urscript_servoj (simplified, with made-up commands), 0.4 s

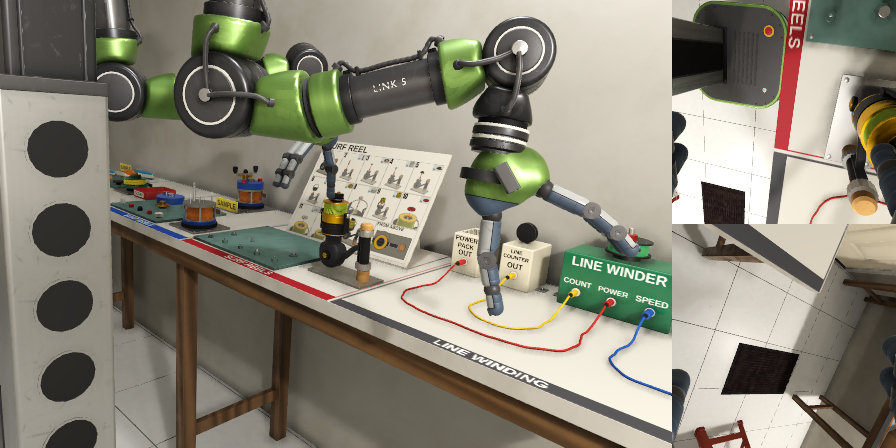R joints 61 -12 118 -8 -111 -2, 234 -555 185, 19 -55 -82, 46 -68 56, 126, tips 0 -75 146, 12 74 147, -12 74 147. L joints -36 -2 111 -16 -86 -145, 392 5 189, -21 -1 -98, 98 2 -21, 126, tips 0 70 147, 12 -74 147, -12 -74 147. Torso joints 789. Base. Camera -327 -747 338, 72 67 -21, 69 -72 7
right: servoj([1.0622, -0.2123, 2.0669, -0.1342, -1.9453, -0.0372])
right: rq_move(0)
right: set_thumb([0.000, -0.075, 0.146])
right: set_index([0.012, 0.074, 0.147])
right: set_middle([-0.012, 0.074, 0.147])
left: servoj([-0.6367, -0.0401, 1.9443, -0.2856, -1.5021, -2.5225])
left: rq_move(0)
left: set_thumb([0.000, 0.070, 0.147])
left: set_index([0.012, -0.074, 0.147])
left: set_middle([-0.012, -0.074, 0.147])
set_torso([0.789])
set_base([0.000, 0.000, 0.0000])

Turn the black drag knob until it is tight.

right: servoj([1.0599, -0.2111, 2.0656, -0.1348, -1.9457, -0.0352])
left: servoj([-0.5812, -0.0255, 1.9255, -0.2692, -1.4896, -2.5642])
left: set_thumb([0.000, 0.072, 0.147])
set_base([0.000, 0.000, 0.0005])
